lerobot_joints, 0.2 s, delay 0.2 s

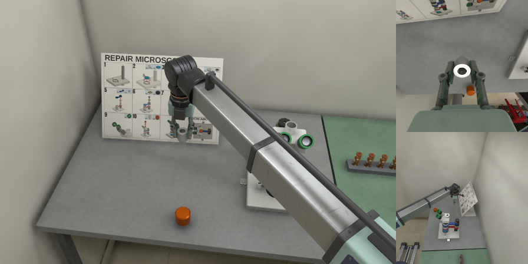R joints 49 95 213 213 0 -94 41, 630 -668 140, 0 0 -100, -100 1 0, 32. Torso joints 587. Base. Camera 486 142 891, 9 -73 -67, -99 -12 1
{"j1.pos": 49.0, "j2.pos": 94.5, "j3.pos": 213.0, "j4.pos": 213.0, "j5.pos": 0.1, "j6.pos": -94.3, "j7.pos": 41.4, "grip.pos": 34, "t1.pos": 587.1, "forward.pos": 0.0, "left.pos": 0.0, "turn_left.pos": 0.0}

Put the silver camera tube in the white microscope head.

{"j1.pos": 52.4, "j2.pos": 100.6, "j3.pos": 184.1, "j4.pos": 184.1, "j5.pos": 0.0, "j6.pos": -100.4, "j7.pos": 37.9, "grip.pos": 23, "t1.pos": 587.1, "forward.pos": 0.0, "left.pos": 0.0, "turn_left.pos": 0.0}
